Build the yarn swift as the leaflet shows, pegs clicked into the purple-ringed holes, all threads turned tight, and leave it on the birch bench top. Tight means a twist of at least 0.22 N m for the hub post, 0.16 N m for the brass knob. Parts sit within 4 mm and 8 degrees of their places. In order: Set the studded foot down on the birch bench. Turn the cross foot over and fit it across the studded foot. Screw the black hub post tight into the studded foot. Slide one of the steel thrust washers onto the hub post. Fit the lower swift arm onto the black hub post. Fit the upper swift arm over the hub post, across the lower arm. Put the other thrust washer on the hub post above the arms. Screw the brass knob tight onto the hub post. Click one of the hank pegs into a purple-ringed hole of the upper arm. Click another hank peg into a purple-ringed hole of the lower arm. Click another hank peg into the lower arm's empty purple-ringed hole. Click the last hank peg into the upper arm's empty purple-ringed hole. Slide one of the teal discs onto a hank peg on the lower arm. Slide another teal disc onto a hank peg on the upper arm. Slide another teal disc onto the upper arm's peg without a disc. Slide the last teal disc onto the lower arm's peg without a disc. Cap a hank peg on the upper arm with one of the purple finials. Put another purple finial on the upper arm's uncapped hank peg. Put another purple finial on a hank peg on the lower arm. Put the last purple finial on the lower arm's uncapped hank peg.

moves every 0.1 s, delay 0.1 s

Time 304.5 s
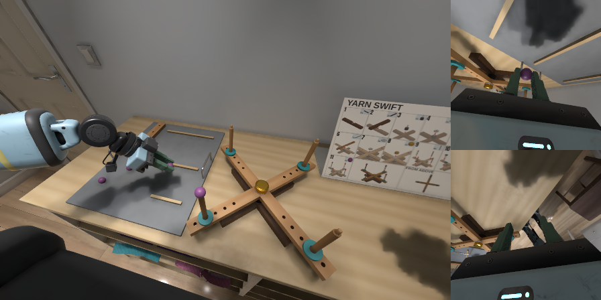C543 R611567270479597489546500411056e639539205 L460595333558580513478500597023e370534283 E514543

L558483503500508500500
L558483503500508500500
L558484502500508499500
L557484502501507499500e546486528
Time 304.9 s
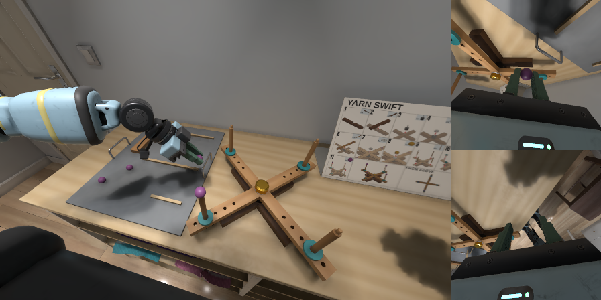C543 R611566269479597489546500411056e639539205 L485588334559580506490500599023e387528299 E514543

L558483503501508500500
L557483503500508500500
L558483503500508499500
L557484503500507499500
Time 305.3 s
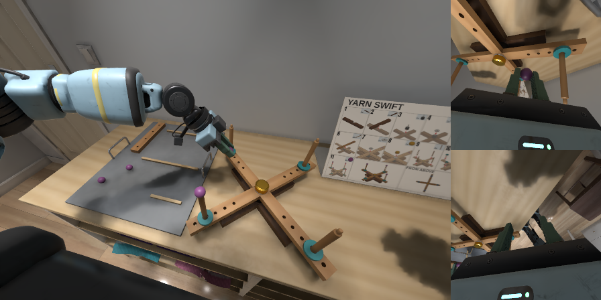C543 R611566269479597489546500411056e639539205 L507581335560580500500500600023e404524306 E514543

L557483502500508500500e556495512
L557484502501508500500
L557483503501507500500
L557484503500507500500
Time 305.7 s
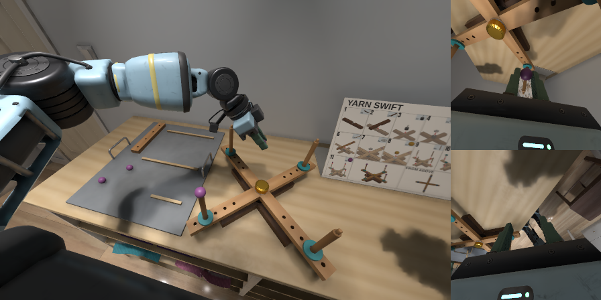C543 R611567270479597489546500411056e639539206 L535574336560580492514500599023e434524312 E514543

L556484503500507499500
L550486503501507499500
L540488503501505500500
L526492502500503500500
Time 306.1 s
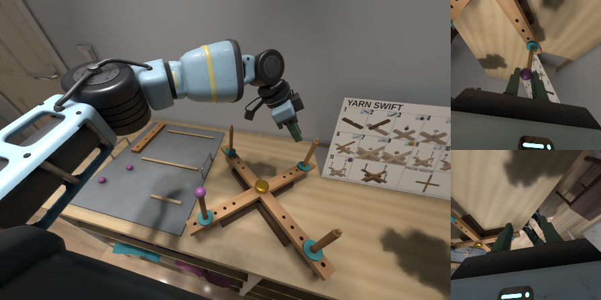C543 R611567270479597489546500411056e639539205 L556568337559580486523500597023e455527310 E514543

L515496501500502499500
L506498502
hold
hold
